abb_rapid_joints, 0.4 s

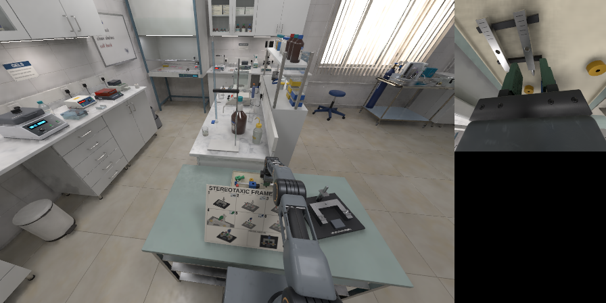R joints -1 80 41 0 53 -89, 700 7 44, 10 0 -99, -99 0 -10, 34. Torso joints 592. Base. Camera 25 178 830, 77 10 -63, 13 -99 0
MoveAbsJ [-0.7,80.2,40.8,-0.4,53.2,-89.4], vmax, fine, tool0;
g_MoveTo 33.8;
Set_torso [591.5];
Set_base [0.0,0.0,0.0];

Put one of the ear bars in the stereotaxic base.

MoveAbsJ [-1.2,83.4,37.6,-0.5,53.2,-88.3], vmax, fine, tool0;
